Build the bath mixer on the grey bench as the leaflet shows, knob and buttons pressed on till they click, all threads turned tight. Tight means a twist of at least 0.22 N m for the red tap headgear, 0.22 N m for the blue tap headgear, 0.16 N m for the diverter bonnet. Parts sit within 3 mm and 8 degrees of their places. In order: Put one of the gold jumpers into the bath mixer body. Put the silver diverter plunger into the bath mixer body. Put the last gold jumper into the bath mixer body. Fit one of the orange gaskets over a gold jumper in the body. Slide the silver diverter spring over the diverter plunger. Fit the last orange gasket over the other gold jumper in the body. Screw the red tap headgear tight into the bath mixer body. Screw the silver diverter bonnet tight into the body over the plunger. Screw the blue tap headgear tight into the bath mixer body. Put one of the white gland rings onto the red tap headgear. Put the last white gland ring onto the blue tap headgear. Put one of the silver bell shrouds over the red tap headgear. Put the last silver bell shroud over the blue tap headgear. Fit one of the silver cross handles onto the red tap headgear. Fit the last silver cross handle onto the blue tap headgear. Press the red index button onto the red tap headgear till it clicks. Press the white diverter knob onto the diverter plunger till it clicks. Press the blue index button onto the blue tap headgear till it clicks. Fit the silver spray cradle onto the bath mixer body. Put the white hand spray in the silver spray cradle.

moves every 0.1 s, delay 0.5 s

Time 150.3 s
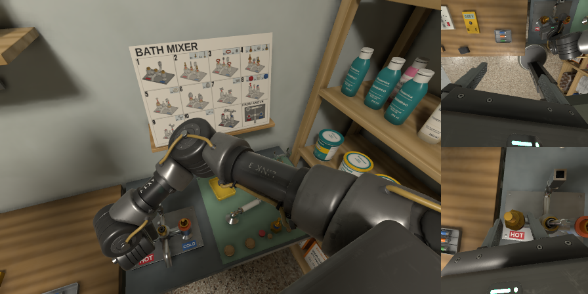C543 R431665320469584545582500557053e488573327 L398560274500600500600500508110e375483215 E473543

R501501499486500491500
R501501499486500491500
R501501500487500491500
R500500500488500491500
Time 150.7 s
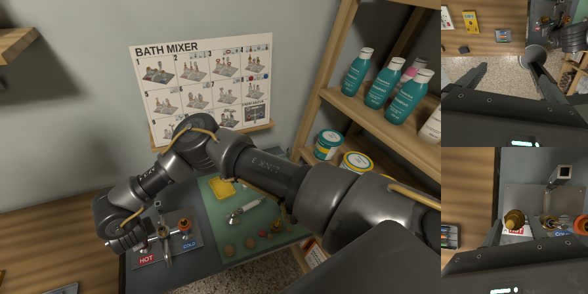C543 R431666320479593531582500557053e489571329 L398560274500600500600500508110e375483215 E473543

R500500499490500493500
R500500499493500496500
R500500500497500498500
hold
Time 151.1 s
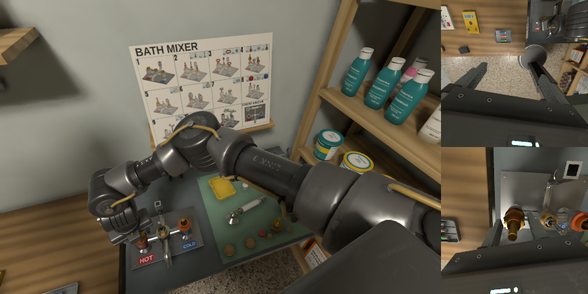C543 R431667320492599511582500557053e488571329 L398560274500600500600500508110e375483215 E473543

R501499500500500500500
hold
R500500500500497500497
R500500500500481500497
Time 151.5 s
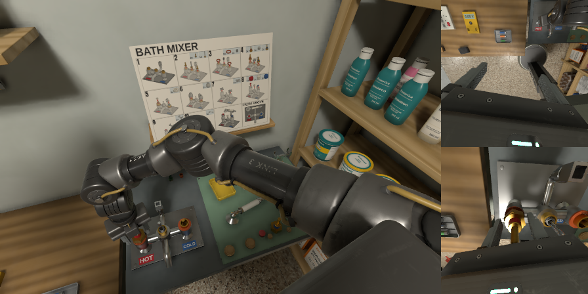C543 R431667320500600500582500557053e486571326 L398560274500600500600500508110e375483215 E473543

R500500500500463500500
R500500500500455500500
R500500500500453500500
R500499500500454500500
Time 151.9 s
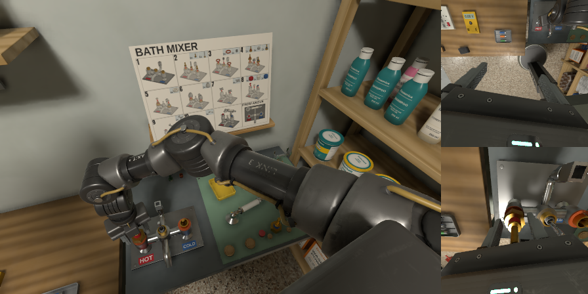C543 R431666320500600500581500559053e486571326 L398560274500600500600500508110e375483215 E473543

R500499500500454500500e498492499
R500500500500453500500e501497500
R501500500500454500500e500501501
R501500500500453500500e501500501
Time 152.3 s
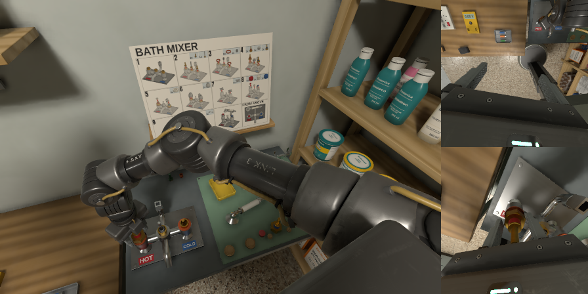C543 R431667320500600500532500595050e484566325 L398560274500600500600500508110e375483215 E473543

R500500500500453500500e500500500
R500500500500453500500e499501500
R500500500500457499500
R500500500500473499500e499500498
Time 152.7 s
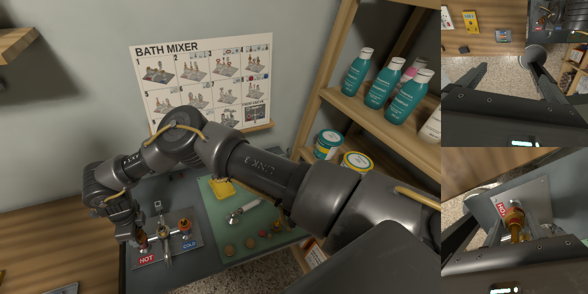C543 R431666320500600500457500590050e484564325 L398560274500600500600500508110e375483215 E473543

R500499500500490500500
hold
R501500500500500500479
hold
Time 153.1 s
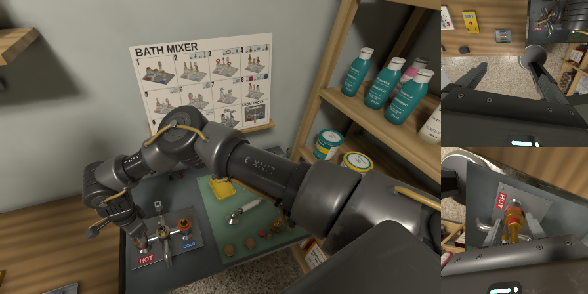C543 R431666320500600500411500546050e483564325 L398560274500600500600500508110e375483215 E473543

hold
hold
hold
R500500500
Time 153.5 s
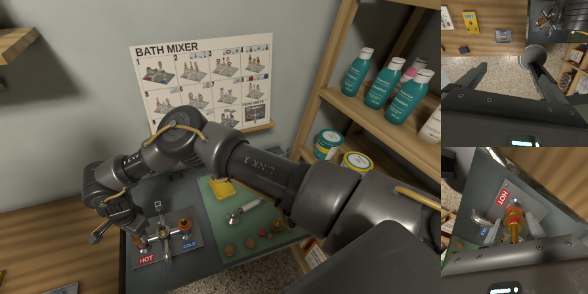C543 R431666320500600500410500543050e483564325 L398560274500600500600500508110e375483215 E473543

R500500500500501500500
R500501500500508500500
R500501500500517500500
R500501500500532500500
R500501500500546501500
R500501500500553501500
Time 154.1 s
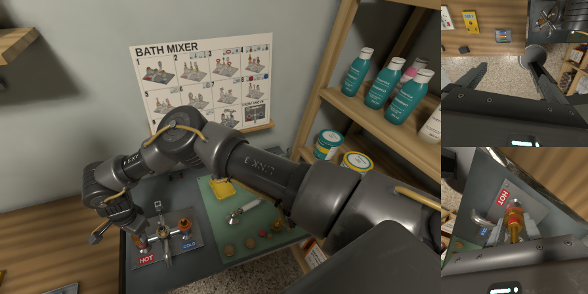C543 R431666320500600500410500543039e483564325 L398560274500600500600500508110e375483215 E473543

R500501500500553501500
R500501500500554501500
R500501500500554501500
R500501500500554501500
